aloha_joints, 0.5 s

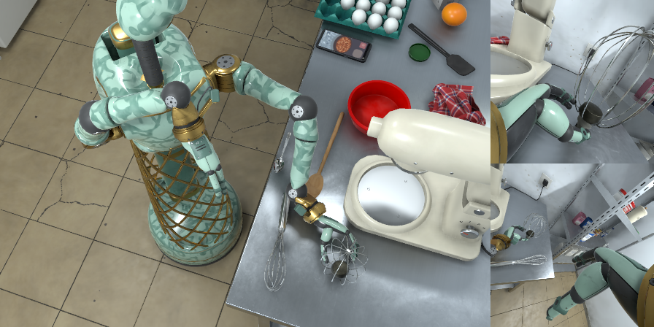R joints 153 -1 75 55 120 93 -127, 379 13 1235, 0 0 -100, 100 0 0, 81, tips 13 -10 103, 18 89 104, 3 90 105. L joints 102 33 37 85 3 54 33, 604 232 938, 86 -40 -33, -42 -91 0, 50, tips 13 -8 105, 20 -71 106, 5 -71 105. Torso joints 669. Camera 866 -111 2273, -41 17 -90, 45 89 -3
[1.775, 0.568, 0.641, 1.483, 0.057, 0.939, 0.575, 0.62, 0.013, -0.008, 0.105, 0.020, -0.071, 0.106, 0.005, -0.071, 0.105, 2.676, -0.020, 1.313, 0.957, 2.092, 1.630, -2.209, 1.00, 0.013, -0.010, 0.103, 0.018, 0.089, 0.104, 0.003, 0.090, 0.105, 0.669]

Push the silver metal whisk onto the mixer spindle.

[1.697, 0.473, 0.665, 1.301, 0.091, 0.869, 0.580, 0.63, 0.013, -0.007, 0.105, 0.020, -0.071, 0.106, 0.005, -0.071, 0.105, 2.676, -0.023, 1.314, 0.956, 2.093, 1.631, -2.208, 1.00, 0.013, -0.010, 0.103, 0.018, 0.089, 0.104, 0.003, 0.090, 0.105, 0.669]
